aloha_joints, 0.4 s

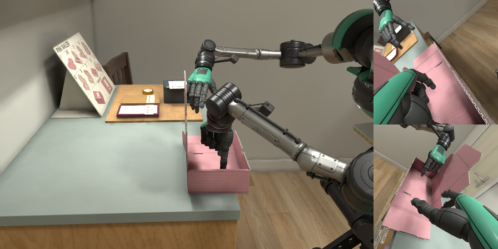R joints 55 62 -44 84 118 -74 -68, 518 -271 946, 5 25 -97, 23 94 25, 41, tips 77 61 102, 23 131 109, 4 103 127, -14 76 119, -26 51 95. L joints 56 27 -45 92 79 -83 -45, 491 34 909, 1 -1 -100, 2 100 -1, 50, tips 15 -3 124, 15 -91 125, 6 -44 74, -10 -40 66, -21 -39 59. Torso joints 252. Base. Camera 609 906 1347, -3 -93 -36, -100 3 1
[0.970, 0.478, -0.787, 1.598, 1.385, -1.449, -0.786, 0.52, 0.015, -0.003, 0.124, 0.015, -0.091, 0.125, 0.006, -0.044, 0.074, -0.010, -0.040, 0.066, -0.021, -0.039, 0.059, 0.966, 1.077, -0.764, 1.461, 2.057, -1.289, -1.179, 0.43, 0.077, 0.061, 0.102, 0.023, 0.131, 0.109, 0.004, 0.103, 0.127, -0.014, 0.076, 0.119, -0.026, 0.051, 0.095, 0.252, 0.000, 0.000, 0.000]

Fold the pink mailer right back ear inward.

[0.970, 0.478, -0.787, 1.598, 1.385, -1.449, -0.786, 0.51, 0.015, -0.003, 0.124, 0.015, -0.091, 0.125, 0.006, -0.044, 0.075, -0.010, -0.040, 0.065, -0.021, -0.039, 0.059, 0.966, 1.076, -0.764, 1.460, 2.057, -1.289, -1.180, 0.25, 0.057, 0.101, 0.078, 0.028, 0.140, 0.101, 0.004, 0.137, 0.116, -0.016, 0.136, 0.105, -0.040, 0.119, 0.089, 0.252, 0.000, 0.000, 0.000]
